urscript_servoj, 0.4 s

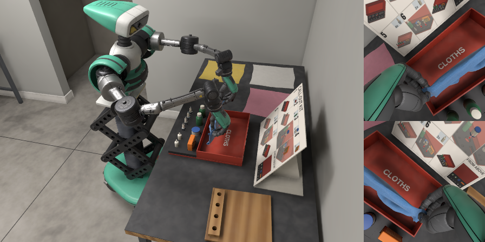R joints 95 53 -73 76 85 -91 20, 566 -310 153, -43 5 -90, 90 8 -43, 0, tips 16 44 122, 21 58 125, 4 55 124, -12 51 121, -27 53 109. L joints 97 -1 -74 53 74 -91 48, 567 -83 148, -44 -4 -90, -89 11 43, 0, tips 16 -44 122, 22 -59 126, 4 -55 124, -13 -51 122, -28 -54 109. Torso joints 233. Base. Camera 722 -1254 975, -23 74 -63, 96 26 -5
servoj([1.6565, 0.9166, -1.2761, 1.3201, 1.4825, -1.5906, 0.3412]) # right
rq_move(255) # right
set_thumb([0.016, 0.044, 0.122]) # right
set_index([0.021, 0.058, 0.125]) # right
set_middle([0.004, 0.055, 0.124]) # right
set_ring([-0.012, 0.051, 0.121]) # right
set_little([-0.027, 0.053, 0.109]) # right
servoj([1.6914, -0.0151, -1.2885, 0.9242, 1.2929, -1.5917, 0.8296]) # left
rq_move(255) # left
set_thumb([0.016, -0.044, 0.122]) # left
set_index([0.022, -0.059, 0.126]) # left
set_middle([0.004, -0.055, 0.124]) # left
set_ring([-0.013, -0.051, 0.122]) # left
set_little([-0.028, -0.054, 0.109]) # left
set_torso([0.233])
set_base([0.000, 0.000, 0.0000])

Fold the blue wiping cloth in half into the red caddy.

servoj([1.6272, 0.9252, -1.2787, 1.3336, 1.4736, -1.5619, 0.3438]) # right
set_thumb([0.018, 0.058, 0.116]) # right
set_index([0.020, 0.047, 0.121]) # right
set_middle([0.004, 0.052, 0.123]) # right
servoj([1.6681, -0.0037, -1.2950, 0.9444, 1.2808, -1.5750, 0.8375]) # left
set_thumb([0.017, -0.060, 0.116]) # left
set_index([0.020, -0.046, 0.121]) # left
set_middle([0.004, -0.053, 0.123]) # left
set_base([0.000, 0.000, -0.0002])
